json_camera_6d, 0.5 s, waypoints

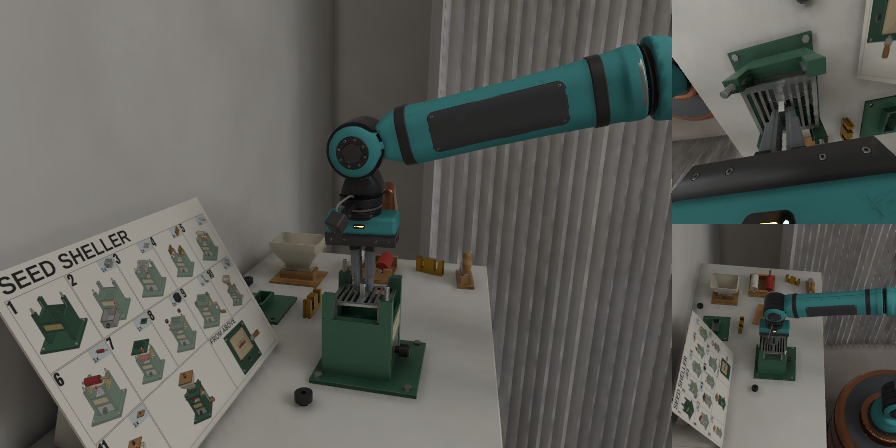R 46 96 820, 5 94 33, -97 -4 25, 7. Camera 446, 1 -97 -25
{"arm": {"position": [0.046, 0.096, 0.820], "rotation": [-0.246, 0.332, -0.911, -0.968, -0.039, 0.247], "gripper": 0.007}}

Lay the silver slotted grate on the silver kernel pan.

{"arm": {"position": [0.044, 0.125, 0.828], "rotation": [-0.245, 0.343, -0.907, -0.967, -0.022, 0.253], "gripper": 0.000}}
